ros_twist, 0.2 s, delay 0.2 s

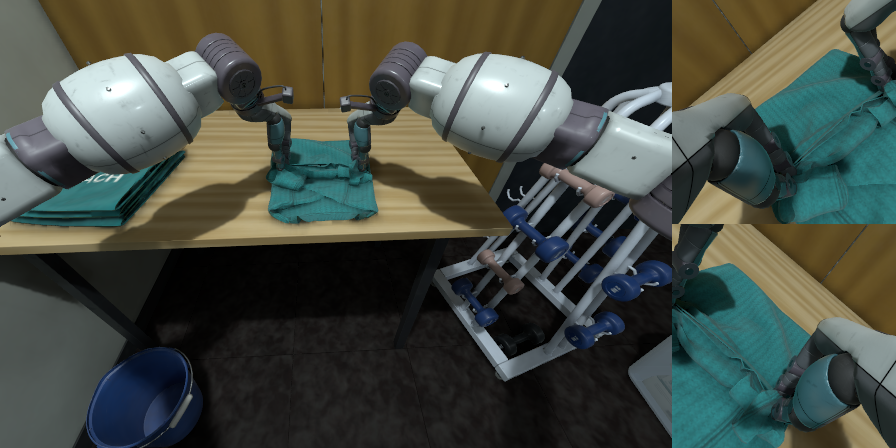R 879 -99 55, -5 0 -100, 98 21 -5, 0, tips 21 45 154, 30 64 155, 6 61 153. L 870 100 69, -8 -2 -100, -97 21 7, 0, tips 22 -46 154, 29 -62 155, 5 -61 155. Base. Head -3 44. Camera 260 -4 431, 72 -4 -70, -5 -100 0

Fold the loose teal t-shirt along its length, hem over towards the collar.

right_twist: {linear: {x: -0.013, y: 0.001, z: 0.036}, angular: {x: 0.00, y: -0.11, z: 0.00}}
right_gripper: {position: 0.000}
right_thumb: {thumb_x: 0.000, thumb_y: 0.000, thumb_z: 0.000}
right_index: {index_x: 0.000, index_y: 0.000, index_z: 0.000}
right_middle: {middle_x: 0.000, middle_y: 0.000, middle_z: 0.000}
left_twist: {linear: {x: -0.008, y: 0.001, z: 0.029}, angular: {x: 0.00, y: -0.15, z: 0.04}}
left_gripper: {position: 0.000}
left_thumb: {thumb_x: 0.000, thumb_y: 0.000, thumb_z: 0.000}
left_index: {index_x: 0.000, index_y: 0.000, index_z: 0.000}
left_middle: {middle_x: 0.000, middle_y: 0.000, middle_z: 0.000}
cmd_vel: {linear: {x: 0.000, y: 0.000}, angular: {z: 0.00}}
head: {pan: 0.00, tilt: 0.00}
